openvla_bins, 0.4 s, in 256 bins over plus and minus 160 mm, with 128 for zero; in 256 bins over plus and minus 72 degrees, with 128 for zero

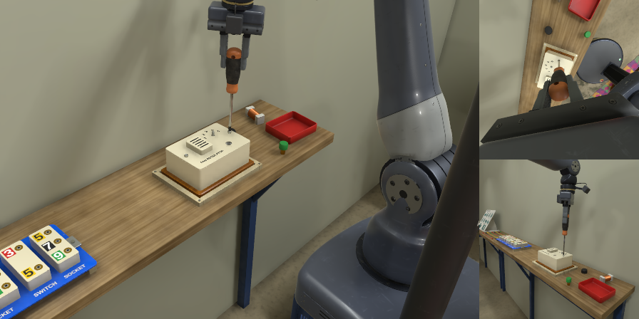R -13 -207 1113, -7 83 55, 99 12 -6, 31. Base. Camera 720, 4 -82 -57

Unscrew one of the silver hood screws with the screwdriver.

128 127 127 128 124 125 50 128 128 128
